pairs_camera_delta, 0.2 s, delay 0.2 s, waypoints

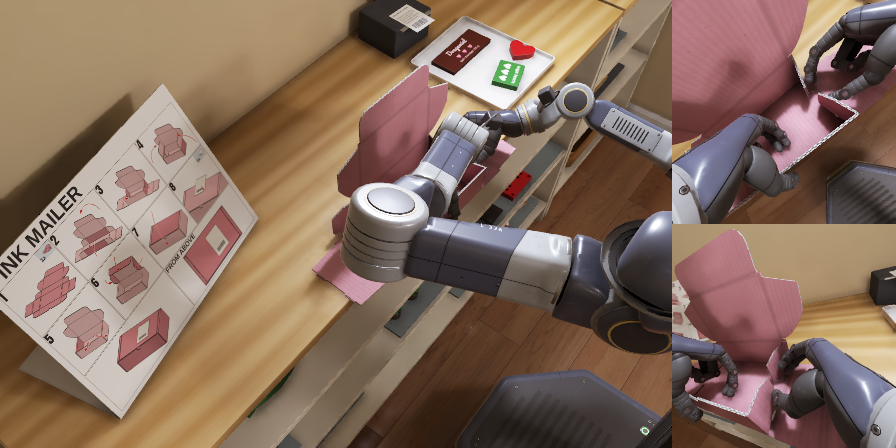R 228 -120 1350, -57 82 7, -76 -56 34, 32, tips 15 26 123, 23 73 124, 6 74 124, -9 40 59, -21 40 53. L 187 -20 1281, 30 73 61, 62 33 -71, 38, tips 14 -17 124, 23 -70 124, 6 -70 124, -10 -41 64, -21 -39 59. Base. Camera 1816, 1 -62 -79

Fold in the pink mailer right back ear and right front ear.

R: position x=-21 y=+19 z=-15 rotation rx=+0.0 ry=-0.3 rz=-0.4 grip=+10 thumb thumb_x=+0 thumb_y=-7 thumb_z=+1 index index_x=+0 index_y=+3 index_z=+1 middle middle_x=+0 middle_y=+2 middle_z=+0 ring ring_x=-1 ring_y=+2 ring_z=+1 little little_x=+0 little_y=+1 little_z=+1 | L: position x=+3 y=+9 z=+4 rotation rx=-1.2 ry=+0.5 rz=-0.3 grip=+1 thumb thumb_x=+0 thumb_y=-1 thumb_z=+0 index index_x=+0 index_y=-3 index_z=+1 middle middle_x=+0 middle_y=-2 middle_z=+1 little little_x=+1 little_y=+0 little_z=-1 | base forward=+0 left=+0 turn_left=+0.0
